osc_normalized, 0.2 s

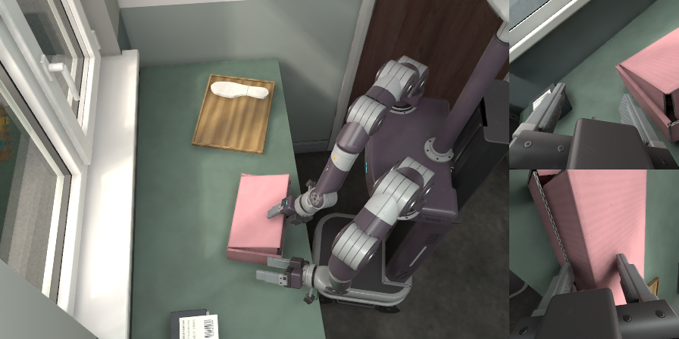R 398 202 117, 54 -2 -84, 84 -1 54, 63. L 418 393 153, 95 -13 -28, -28 -73 -62, 80. Base. Camera 385 894 1541, 7 -52 -85, -99 -15 0

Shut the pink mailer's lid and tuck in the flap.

[-0.040, 0.001, -0.004, 0.015, 0.222, 0.000, -0.50, 0.043, 0.030, 0.040, 0.214, 0.056, -0.066, -0.70, 0.000, 0.000, 0.000]
